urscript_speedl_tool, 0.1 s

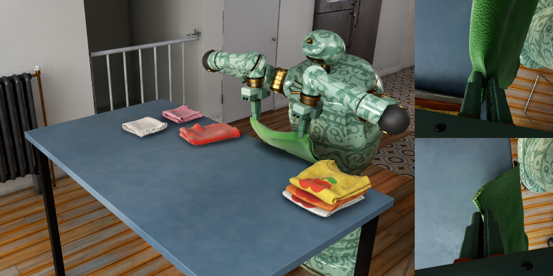R 192 622 1652, 6 100 -7, 77 0 64, 3. L 338 622 1477, -8 99 8, 77 1 64, 8. Base. Camera 1553, 0 40 92, 100 0 0

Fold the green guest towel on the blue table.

speedl(in_tool([0.008, -0.128, 0.048, -0.27, 0.03, 0.03]), a=5) # right
rq_move(254) # right
speedl(in_tool([-0.001, -0.119, 0.055, -0.24, 0.02, -0.02]), a=5) # left
rq_move(242) # left
set_base([0.000, 0.000, 0.00])
